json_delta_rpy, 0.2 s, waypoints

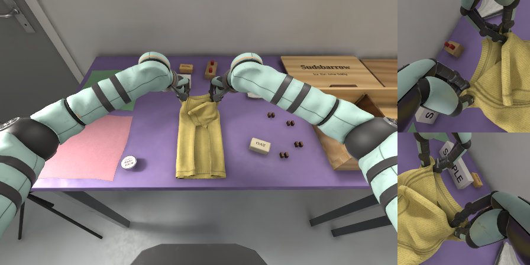R 616 -62 76, 5 2 -100, 91 42 5, 0, tips 12 38 102, 23 44 104, 2 45 104. L 620 54 77, 5 -1 -100, -91 41 -5, 0, tips 13 -38 101, 19 -47 105, 4 -46 104. Base. Head 0 45. Camera 152 0 517, 59 0 -81, 0 -100 0

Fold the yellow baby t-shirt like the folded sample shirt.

{"right": {"position": {"x": -12.5, "y": 0.0, "z": 10.2}, "rotation": {"roll": 0.5, "pitch": -1.2, "yaw": 0.0}, "thumb": {"thumb_x": 3.8, "thumb_y": 19.3, "thumb_z": -10.0}, "index": {"index_x": -6.9, "index_y": -13.0, "index_z": -6.4}, "middle": {"middle_x": 1.5, "middle_y": -7.7, "middle_z": -3.9}}, "left": {"position": {"x": -13.1, "y": -0.4, "z": 9.8}, "rotation": {"roll": -0.7, "pitch": -1.5, "yaw": 0.0}, "thumb": {"thumb_x": 2.2, "thumb_y": -18.0, "thumb_z": -9.1}, "index": {"index_x": -2.6, "index_y": 15.2, "index_z": -7.2}, "middle": {"middle_x": 0.1, "middle_y": 7.3, "middle_z": -3.4}}, "base": {"forward": -0.1, "left": -0.1, "turn_left": 0.0}, "head": {"pan": 0.1, "tilt": 0.0}}
